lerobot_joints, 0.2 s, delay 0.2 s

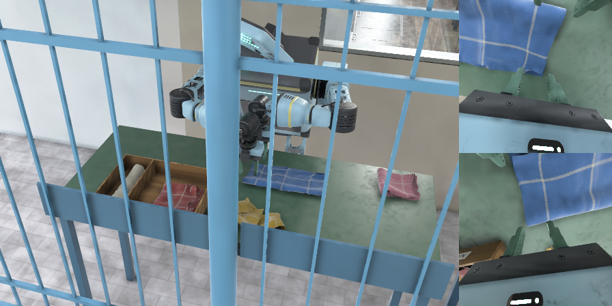R joints 125 12 -88 86 95 -92 -105, 511 2 62, -3 3 -100, 2 100 3, 46. L joints 131 16 -93 116 93 -88 99, 396 11 61, 10 3 -99, -2 -100 -3, 46. Torso joints 341. Base. Camera 1933 330 1170, -79 -22 -58, -27 96 0
{"right_j1.pos": 124.7, "right_j2.pos": 12.0, "right_j3.pos": -87.8, "right_j4.pos": 86.1, "right_j5.pos": 95.3, "right_j6.pos": -91.7, "right_j7.pos": -104.5, "right_grip.pos": 42, "left_j1.pos": 131.3, "left_j2.pos": 15.7, "left_j3.pos": -92.8, "left_j4.pos": 116.3, "left_j5.pos": 92.9, "left_j6.pos": -88.2, "left_j7.pos": 99.2, "left_grip.pos": 42, "t1.pos": 341.3, "forward.pos": 0.0, "left.pos": 0.0, "turn_left.pos": 0.0}

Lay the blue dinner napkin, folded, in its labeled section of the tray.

{"right_j1.pos": 124.5, "right_j2.pos": 11.6, "right_j3.pos": -87.7, "right_j4.pos": 85.7, "right_j5.pos": 95.2, "right_j6.pos": -91.8, "right_j7.pos": -105.9, "right_grip.pos": 42, "left_j1.pos": 131.3, "left_j2.pos": 14.9, "left_j3.pos": -93.0, "left_j4.pos": 115.8, "left_j5.pos": 92.6, "left_j6.pos": -88.4, "left_j7.pos": 100.8, "left_grip.pos": 42, "t1.pos": 341.3, "forward.pos": 0.0, "left.pos": 0.2, "turn_left.pos": 0.0}
